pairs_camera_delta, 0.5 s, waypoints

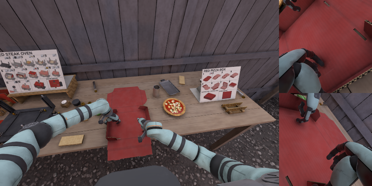R 12 224 690, -5 63 78, -42 -72 56, 40, tips 12 3 97, 13 75 98, 5 37 62. L -194 218 734, -38 73 57, -88 -9 -47, 41, tips 13 -3 98, 13 -76 98, 5 -37 63. Base. Head -8 44. Camera 696, 0 -71 -71

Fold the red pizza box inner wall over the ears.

R: position x=-11 y=-16 z=-51 rotation rx=-0.3 ry=-4.5 rz=-4.5 grip=+1 thumb thumb_x=+0 thumb_y=+0 thumb_z=+0 index index_x=+0 index_y=+0 index_z=+0 middle middle_x=+0 middle_y=+0 middle_z=+0 | L: position x=-1 y=+1 z=+1 rotation rx=-0.1 ry=-0.3 rz=+0.2 grip=+2 thumb thumb_x=+0 thumb_y=+0 thumb_z=+0 index index_x=+0 index_y=-5 index_z=+1 middle middle_x=+0 middle_y=+0 middle_z=+0 | base forward=+0 left=+1 turn_left=+0.0
